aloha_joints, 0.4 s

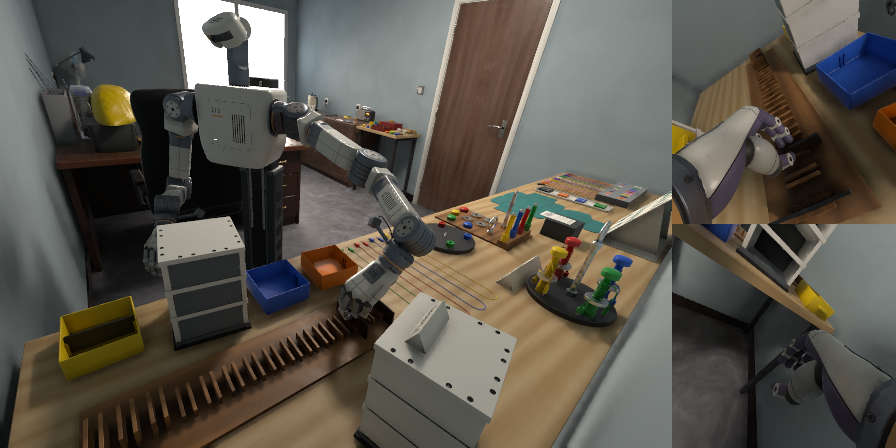R joints -5 15 -29 114 4 -47 7, 462 -48 726, 28 14 -95, 84 44 32, 30, tips 15 24 125, 20 69 125, 4 69 125, -12 70 122, -28 72 109. L joints 61 58 -59 38 115 -75 -70, 576 544 834, -10 -12 -99, -75 66 0, 13, tips 15 -33 124, 23 -61 125, 6 -61 125, -10 -40 66, -21 -39 59. Torso joints 661. Base. Camera 1115 583 1314, -88 -16 -44, -22 97 8
[1.061, 1.013, -1.028, 0.658, 2.003, -1.313, -1.218, 0.13, 0.015, -0.033, 0.124, 0.023, -0.061, 0.125, 0.006, -0.061, 0.125, -0.010, -0.040, 0.066, -0.021, -0.039, 0.059, -0.093, 0.258, -0.501, 1.995, 0.071, -0.822, 0.127, 0.31, 0.015, 0.024, 0.125, 0.020, 0.069, 0.125, 0.004, 0.069, 0.125, -0.012, 0.070, 0.122, -0.028, 0.072, 0.109, 0.661, 0.000, 0.000, 0.000]

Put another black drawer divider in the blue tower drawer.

[1.053, 1.003, -1.023, 0.641, 2.003, -1.309, -1.233, 0.13, 0.015, -0.033, 0.125, 0.024, -0.061, 0.126, 0.006, -0.061, 0.126, -0.010, -0.041, 0.067, -0.021, -0.039, 0.060, -0.093, 0.257, -0.501, 1.995, 0.070, -0.822, 0.127, 0.31, 0.015, 0.025, 0.125, 0.020, 0.069, 0.125, 0.004, 0.070, 0.125, -0.012, 0.070, 0.122, -0.028, 0.072, 0.109, 0.661, 0.000, 0.000, 0.000]
